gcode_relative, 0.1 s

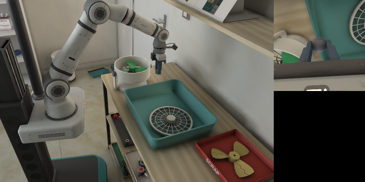R 608 164 188, 1 0 -100, 7 -100 0, 33. Base. Camera 293 -967 866, 14 80 -58, 99 -16 2

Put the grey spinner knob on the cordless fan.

G91 G1 X-16.3 Y16.7 Z2.6 A-0.1 B-0.1 C2.0 S0.4
